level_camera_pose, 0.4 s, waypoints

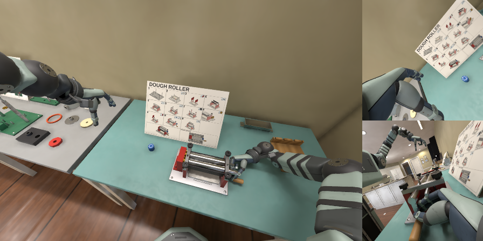R 224 568 230, -46 29 -84, -89 -7 45, 0, tips 12 31 104, 20 45 105, 5 44 106, -9 36 47. L -262 306 336, 0 100 0, -16 0 -99, 81, tips 12 9 104, 20 -88 105, 5 -88 106, -8 -34 55. Base. Camera 1479, 0 71 70, 100 0 0
R556642307454529416411493545000t500500500i500500500m500500500r500500500 L434577334500600500484500401081t500500500i500500500m500500500r500500500 B500500500

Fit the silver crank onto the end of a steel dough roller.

R556642307454529416411493546005t500498500i500503500m500502501 Lt500500501
